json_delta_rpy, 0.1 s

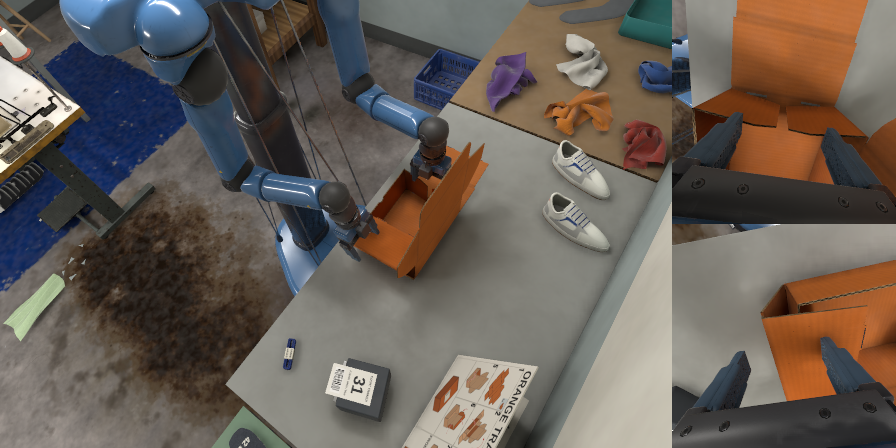R 380 -145 946, 22 9 -97, -5 100 8, 84. L 418 132 932, 0 0 -100, 100 4 0, 94. Base. Camera 805 -537 2030, -42 31 -85, 77 62 -15

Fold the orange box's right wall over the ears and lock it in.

{"right": {"position": {"x": 0.3, "y": 0.1, "z": -2.5}, "rotation": {"roll": 3.5, "pitch": 0.8, "yaw": 0.1}}}
